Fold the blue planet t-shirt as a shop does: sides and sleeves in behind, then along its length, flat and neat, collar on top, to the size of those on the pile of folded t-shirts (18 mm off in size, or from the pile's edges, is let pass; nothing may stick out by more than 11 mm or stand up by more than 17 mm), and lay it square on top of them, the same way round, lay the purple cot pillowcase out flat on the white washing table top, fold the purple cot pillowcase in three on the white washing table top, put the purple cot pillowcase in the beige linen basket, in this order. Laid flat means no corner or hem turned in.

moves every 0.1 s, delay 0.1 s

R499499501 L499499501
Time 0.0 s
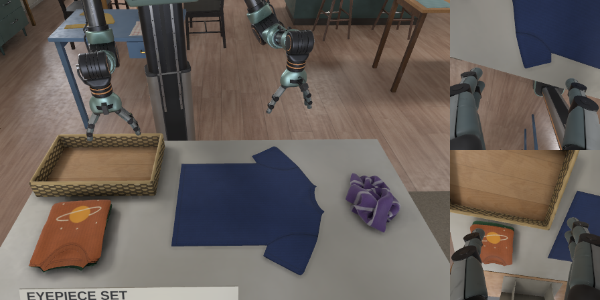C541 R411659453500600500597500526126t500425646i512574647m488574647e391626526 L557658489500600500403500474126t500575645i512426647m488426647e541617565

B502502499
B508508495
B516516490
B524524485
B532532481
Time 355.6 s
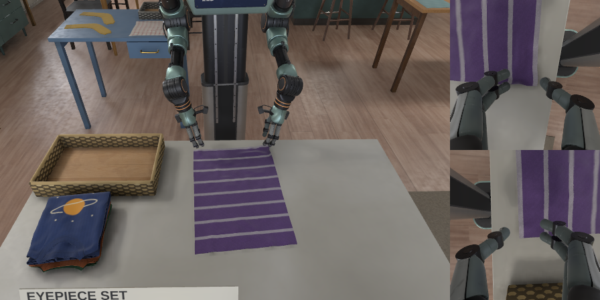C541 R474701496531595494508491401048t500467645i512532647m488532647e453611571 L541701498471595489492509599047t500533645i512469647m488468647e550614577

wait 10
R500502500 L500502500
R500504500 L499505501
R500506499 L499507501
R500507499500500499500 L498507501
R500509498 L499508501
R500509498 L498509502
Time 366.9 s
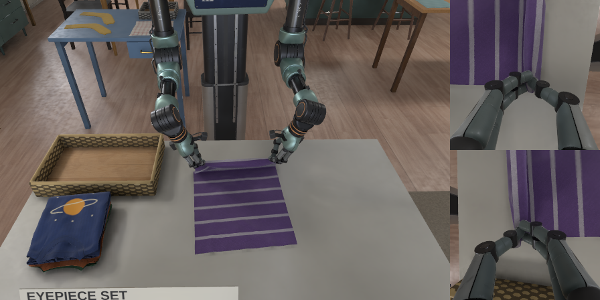C541 R478693454537591518508516402000t500491646i512499646m488502647e449627523 L544693458464592513492483598000t500513645i512504645m488499646e558627531

R501513483507500501500 L501513483507500500500
R501513484506500501500 L501513484506500500500
R501512484505500501500 L502512484505500500500
R501511485504500501500 L502511486504500500500
R501511485504500501500 L502511486504501500500
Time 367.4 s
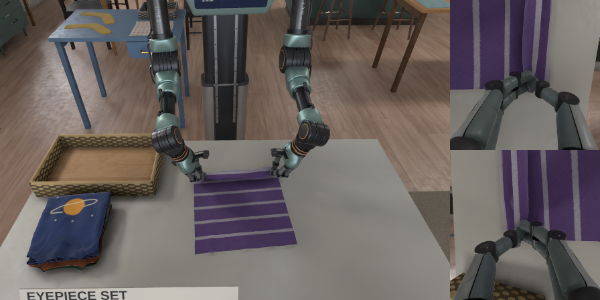C541 R478700445535589529508528404000t500491646i512499646m488502647e450625506 L544700450464590524492471595000t500513645i512504645m488499646e561624514

R501511487504500501500 L501511487504501499500
R501511487504499501500 L501511487503500499500t500496499
R501510488503499501500 L501510488503500500500
R501509489503500501500t500506497m500494497 L501509489503500500500
R501508491t500505498 L501508491503500500500i500501500
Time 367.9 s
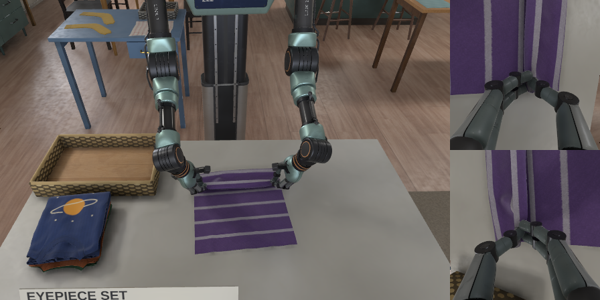C541 R479706438533587535508535407000t500491646i512499646m488502647e451619490 L545706443464588531493465593000t500513645i512504645m488499647e562618497

R500506493502500501500t500506497 L501506493
R500503497t500505498 L501503496
Rm500495498 L500500500500500499500i500501500
hold
L499498503500500500500
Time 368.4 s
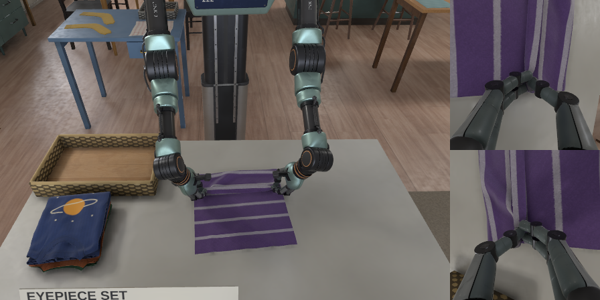C541 R479708435532587538508537408000t500491645i512499646m488502647e452613479 L545709440465588533492462592000t500513645i512503645m488499647e564611486

hold
hold
hold
hold
L500498502
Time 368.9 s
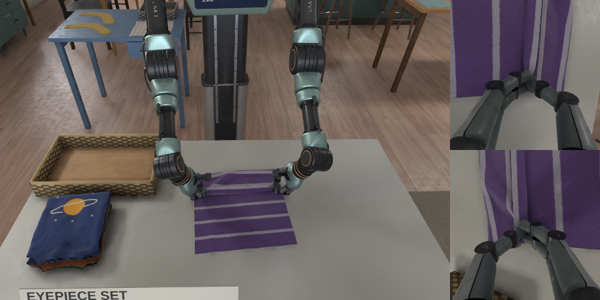C541 R479708435532587538508537408000t500491645i512499646m488502647e452613479 L545709440464587533492462592000t500513645i512503646m488499647e564611486

R499498503 L500497503
hold
hold
R500498501
hold
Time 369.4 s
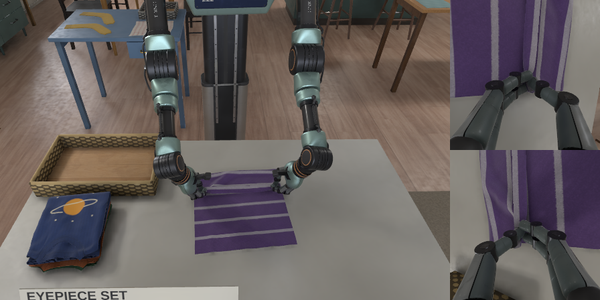C541 R479708436532587538508537407000t500491645i512499646m488502647e452614480 L545709440464587533492462592000t500513645i512503646m488499647e563612487

hold
hold
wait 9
R500499500498500500500 L500499500498500500500
R500500498497500499500 L500500499497500500500
R500501497496500499500 L500501498496500499500
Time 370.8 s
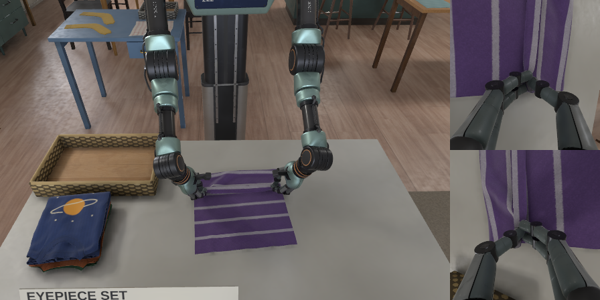C541 R479708435532587537508536407000t500491645i512499646m488502647e452614481 L545709440464588532492463593000t500513645i512503646m488499647e563612487

R500501496495500500500 L500501497495500499500
R500501496495500500500 L500501496495500500500
R501501497495500500500 L501501496495500500500
R500501497495500499500 L501500496495500500500
R500501498496500499500 L500500498496500499500
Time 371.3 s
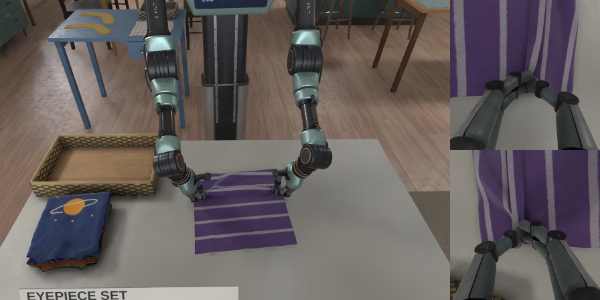C541 R479709433533590530508529405000t500491645i512499646m488502647e451616483 L545710437465590525492470595000t500513645i512503646m488499647e563614490

L500500499
R500499500 L500499500499500500500
L500499501
hold
hold
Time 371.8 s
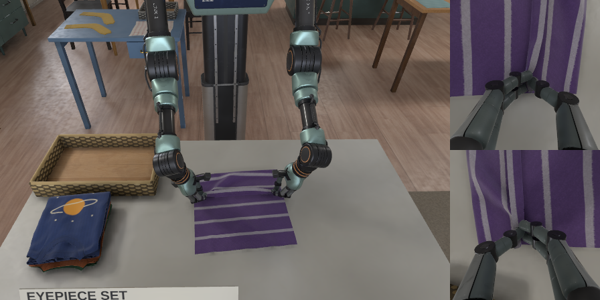C541 R479710432533590527508526404000t500491645i512499646m488502647e451616484 L545710436465591522492474596000t500513645i512503646m488499647e563615492

R500498501
hold
hold
R500499501498500500500t500503498i500501499m500498498 L500498501499500500500t500499499i500497500m500501499
R500498501t500491500i500515501m500512500 L500498501498500500500t500509500i500483502m500487501
R500498502497500500500t500478500i500527501m500521500 L500498502497500500500t500519501i500473502m500474501
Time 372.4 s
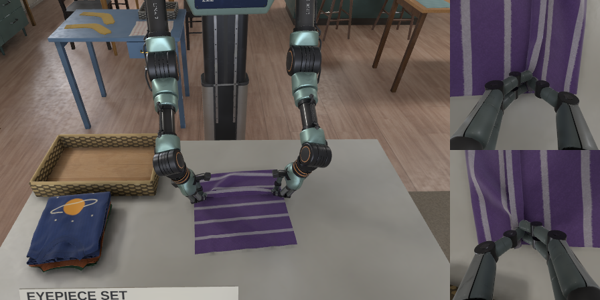C541 R479710431533590526508525404000t500491645i512499646m488502647e451617485 L545710436465591521492474596000t500513645i512503646m488499647e563616492

R500498502497500500500t500474501i500531501m500526500 L500498502497500499500t500522501i500470501m500470500
R500498503496500500500t500481500i500525500m500524500 L500498502496500499500i500476499m500476499
R500497502496500500500 L500498501496500500500i500484499m500486499
R500498502496500499500 L500498501496500500500
R500498501495500499500 L500497501495500500500
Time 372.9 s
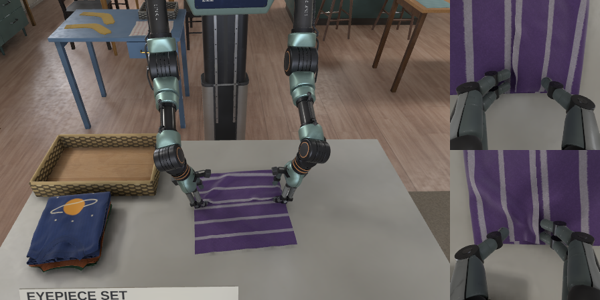C541 R479709432533592521508519402049t500466646i512532647m488531647e451620490 L545710437466593516492480598049t500535646i512470646m488468647e562619498

R499498501495500500500 L499498502495500500500
R500498502496500500500 L500498502496500500500
R500498501496500500500 L500498502496500499500
R500498501496500499500 L500498501496500499500
R500498501497500499500 L499499501497500500500
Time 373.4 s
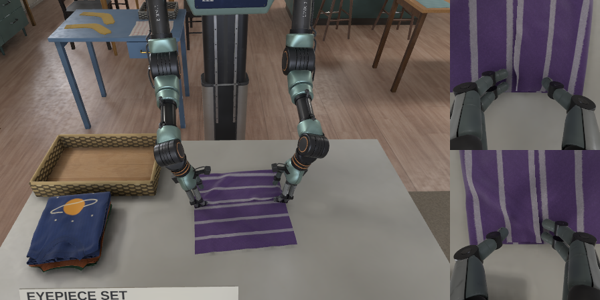C541 R479709432534593514508512401053t500465645i512535647m488534647e451622496 L546709437466594509492488599053t500536646i512466646m488466646e562621504

R500499502498500500500 L500498501498500500500
hold
R500499501499500500500 L500499501
hold
hold
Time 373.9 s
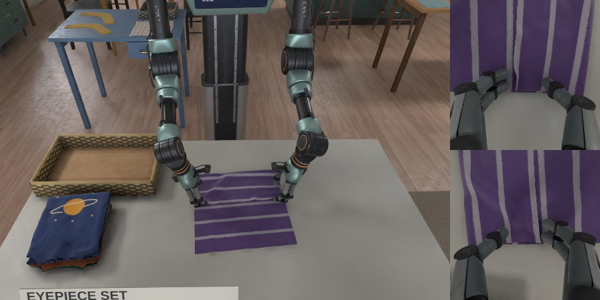C541 R479708432535593511508508401053t500465645i512535647m488534647e451623499 L545709437467594506492491599053t500536646i512466646m488466646e561622506

hold
R500495500499500501500m500499500 L500495501498500499500t500499499
R500490500497500501500t500504499i500497499m500496499 L500490500497500499500t500496499i500503500m500503500
R501485499495500502500t500502500i500498500m500498500 L500485499496500498500t500498500i500502500m500502500
R501484500495500502500t500504499i500497499m500497499 L500483499495500498500t500496500i500503500m500503500
R501483499495500502500t500500501i500499500m500501500 L499483499495500497500t500500501i500501500m500501500
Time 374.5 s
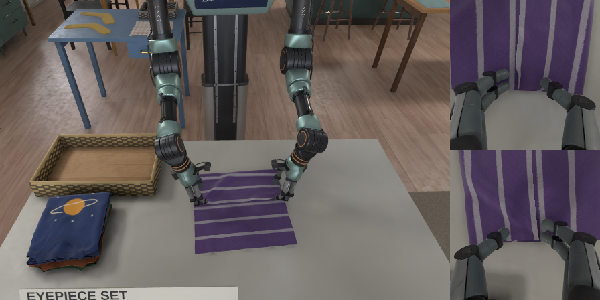C541 R479705431533594507508505400049t500467645i512533646m488532647e451624502 L546706436468595503492494599049t500533645i512467646m488467647e560623509

R501483498495500502500 L500484498495500497500t500501500
R500485498495500502500m500501500 L500485498496500498500i500499500m500499500
R500487498496500502500t500499500 L500488499497500498500
R500492500 L500492499498500499500
hold
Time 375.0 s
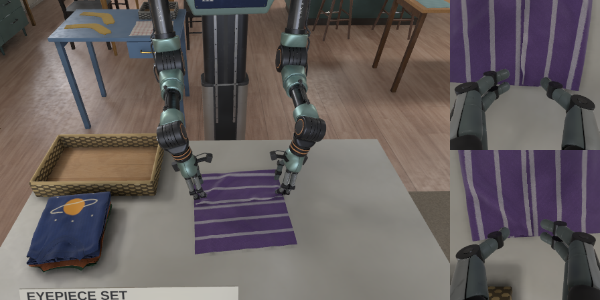C541 R479698430530596499508496400049t500467646i512532646m488532646e453625508 L546698435472596495492502600049t500534645i512468646m488468647e558625515

hold
hold
L500499501
B501500500
B509500500
B523500500
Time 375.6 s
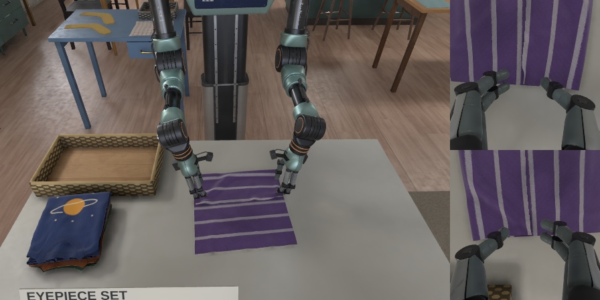C541 R480697430529596499508496400049t500466646i512532646m488532646e453625508 L546698434472596495492503600049t500534645i512467646m488467647e557625515

B538499500
B547499500
B549500500
B545500500
B532500500
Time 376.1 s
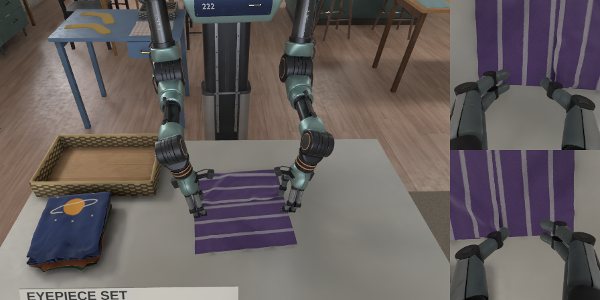C541 R481698408529596499508496400049t500466646i512532646m488532646e455625490 L547698413472596495492503600049t500534645i512467646m488467647e559625497

B515500500
hold
hold
hold
hold
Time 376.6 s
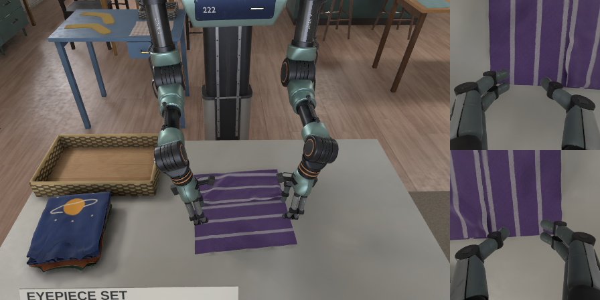C541 R482696405529596498508496400049t500466646i512532646m488532646e456625483 L548697410472596494492504600049t500534645i512467646m488467647e559625490

hold
hold
hold
hold
hold
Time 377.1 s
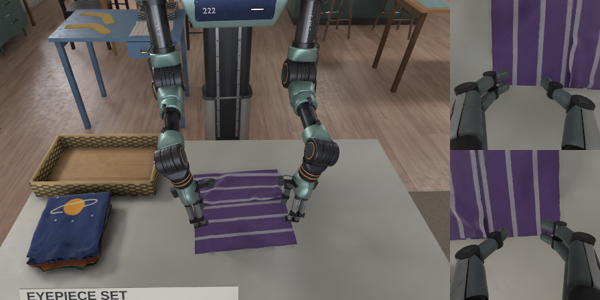C541 R482697403529596499508496400049t500466646i512532646m488532646e455625482 L548698407472596495492503600049t500534645i512467646m488467647e560625489

hold
R500501493500500501500 L500501494
R501503486 L500503488500500499500
R502505482500500502500 L501504484500500498500
R502506482500500502500 L500504484500500498500
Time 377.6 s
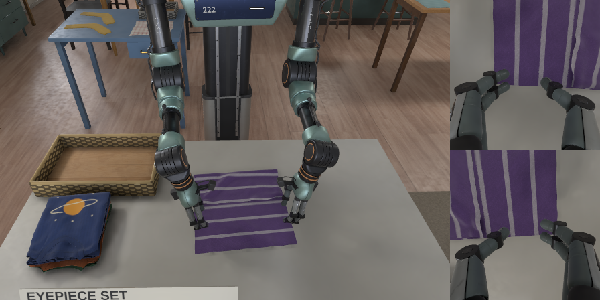C541 R482698400528596499508496400049t500466646i512532646m488532646e456624479 L548699405473596495492503600049t500534645i512467646m488467647e560624487

R502505482499500503500 L500504484499500497500
R501505482499500503500 L500505485499500497500
R501506483499500503500 L500506486499500497500
R501507485500500503500 L501506487
R501508488500500503500 L500507489499500498500
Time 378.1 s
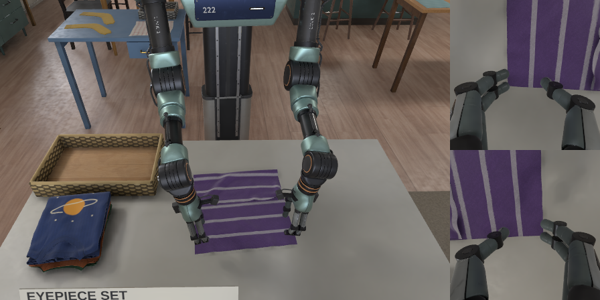C541 R483702390524597498509496400049t500466646i512532646m488532646e457620467 L548702397478597494492504600049t500534645i512467646m488467647e559621477

R500509491 L500507492500500498500
R500509494 L500508494
R499508495 L500507495
R500507496 L500508497
R500507498 L500508498
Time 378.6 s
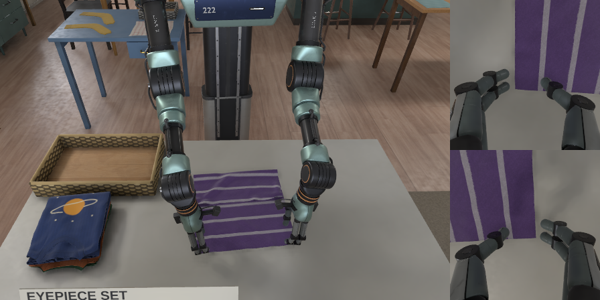C541 R483707386521598499509497400049t500466646i512532646m488532646e458616459 L548706392479598494492504600049t500534645i512467646m488467647e560617470

R500507499 L501507498
R500507499 L500506499
R500505500 L500505500
R500504501 L500505501
hold
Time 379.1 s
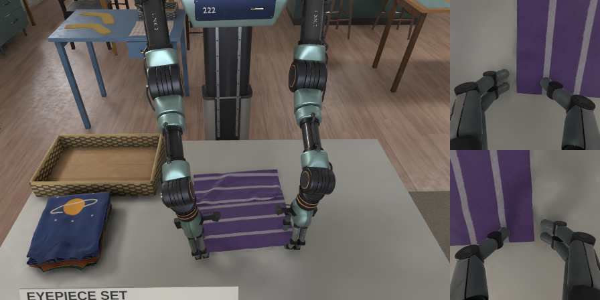C541 R483711384521598499509497400049t500466646i512532646m488532646e458613454 L548710391479598494492504600049t500534645i512467646m488467647e560615465

hold
hold
hold
R500501501 L500501501
R500504501 L500503501
L500502501
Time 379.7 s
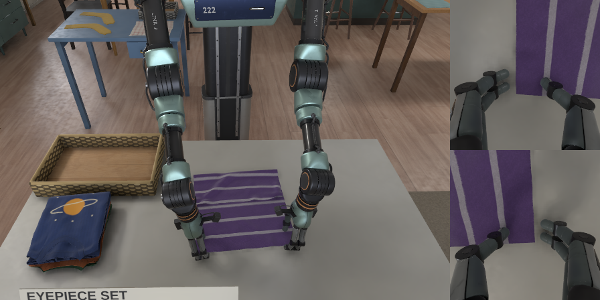C541 R483712384521598498509496400049t500466646i512532646m488532646e458612452 L548712391479598494492504600049t500534645i512467646m488467647e561614464

hold
R499500502t500501500
hold
Rm500501501
R499501502t500502500 L499500501
L499501501
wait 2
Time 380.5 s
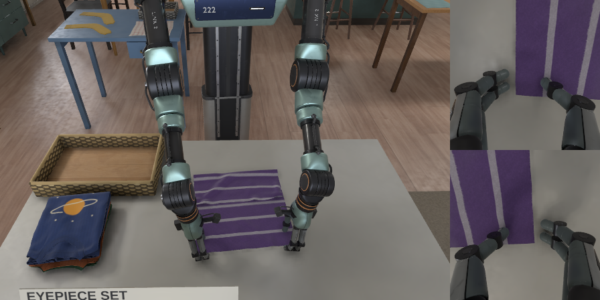C541 R483712384521598498509496400049t500466646i512532646m488532647e458611451 L548712391479598494492504600049t500534645i512467646m488467647e561613463

Rm500502501 L500501501
L500502501
hold
hold
Rm500502500
L500503501t500499501
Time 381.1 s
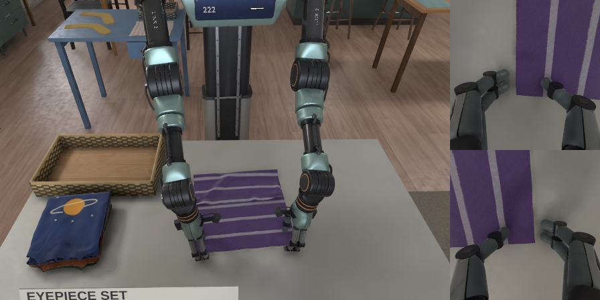C541 R483712384521598498509496400048t500467646i512532646m488532647e458611450 L548712391479598494492504600049t500534645i512467646m488468646e561613462

Rm500503500
Lt500498501m500499501
hold
hold
R499502502t500505500i500496500m500496500 L499503503t500494500i500505500m500505500
R499502504 L499503505
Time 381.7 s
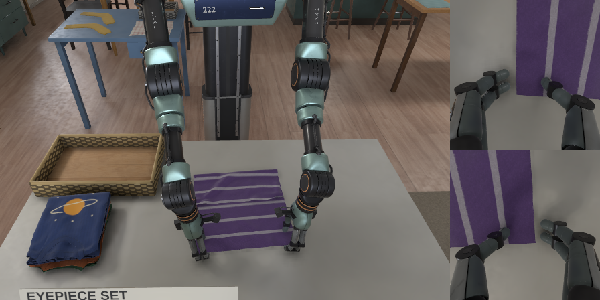C541 R483712384521598498509496400048t500467645i512532646m488533646e458611450 L548712391479598495492504600050t500535646i512467646m488468647e561612461

R499502505i500496500m500495500 L499503506499499500500
R499502506t500505500i500496500m500495500 L499503506498499500500t500494499i500505500m500505500
R499502506t500505500i500496500 L499503506t500494500i500505500m500505500
R499502507t500505500i500496500m500495500 L499503506m500505500
R499502507500500500500t500505500i500496500m500495500 L499503505499500500500t500495500i500504500m500505500
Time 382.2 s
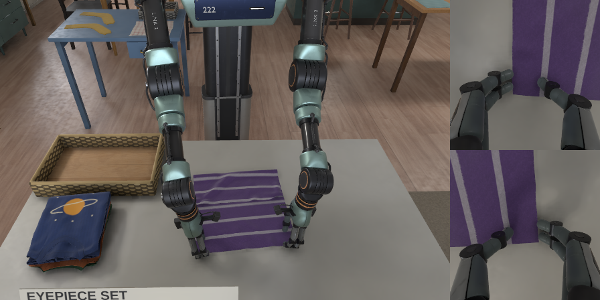C541 R483712386521598498509496400037t500473645i512526646m488529646e458613453 L548712393480598493491505599036t500528645i512475646m488474647e561615465

R499502506499500500500t500505500i500496500 L499503505498500500500t500495500i500504500m500505500
R500502506t500505500i500496500m500495500 L499503505t500495500i500504500m500505500
R499502506i500496500m500495500 L499503505498500500500i500504500m500505500
R499502506499500500500t500504500i500496500m500495500 L499503505498500500500t500496500i500504500m500505500
R499502506t500504500i500496500 L499503505498500500500t500496500i500504500m500505500
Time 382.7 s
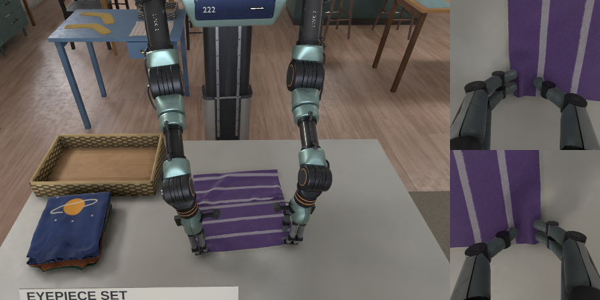C541 R482712388521598497509495401025t500480645i512521646m488524646e458615457 L548712395480598491491507599024t500522645i512480646m488480647e560617469

R499502506499500500500t500504500i500496500m500495500 L499502506497500500500t500496500i500504500m500505500
R499501506499500500500t500504500i500496500m500495500 L499502506497500500500t500496501i500504500m500505500
R499501506498500500500i500496500 L499502505496500499500t500497501i500504500m500505500
R500501506497500500500t500503500i500496500m500495500 L499502505496500499500t500497501i500504500m500506500
R500501505497500500500t500503501i500496500m500495500 L499502505496500500500t500496500i500504500m500506499
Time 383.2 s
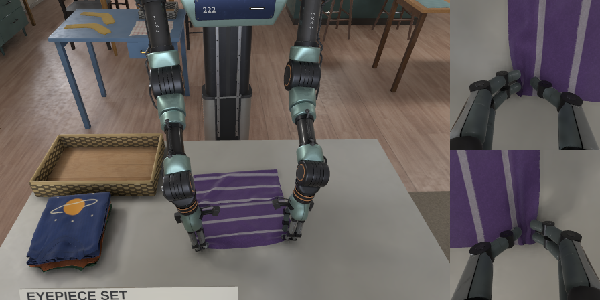C541 R482712389521597494509492401014t500486645i512515646m488519646e458618462 L548712396481597487492512599013t500516645i512486646m488487647e559620475

R500501505498500500500t500503501i500496500m500495500 L499502504496500500500t500496500i500504500m500506499
R500501503499500500500t500503501i500496500m500495500 Lt500496501i500504500m500505500
Rt500504500i500496500m500495500 L500502501t500497501i500505500m500504500
Rt500504500i500495500m500495500 Lt500497501i500505500m500504500
Rt500504500i500495500m500495500 Lt500496500i500505500m500505500
